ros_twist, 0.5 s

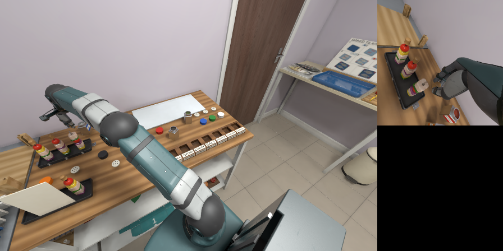R 780 216 1028, 0 0 -100, 96 27 0, 10, tips 15 33 124, 24 57 126, 6 58 125. Base. Head -42 44. Camera 1 118 1521, 54 -48 -69, -67 -74 0

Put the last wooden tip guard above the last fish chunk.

twist: {linear: {x: 0.001, y: 0.008, z: 0.001}, angular: {x: 0.00, y: 0.00, z: 0.01}}
gripper: {position: 0.000}
thumb: {thumb_x: 0.000, thumb_y: 0.000, thumb_z: 0.000}
index: {index_x: 0.000, index_y: 0.000, index_z: 0.000}
middle: {middle_x: 0.000, middle_y: 0.000, middle_z: 0.000}
cmd_vel: {linear: {x: 0.000, y: 0.000}, angular: {z: 0.000}}
head: {pan: 0.00, tilt: 0.00}
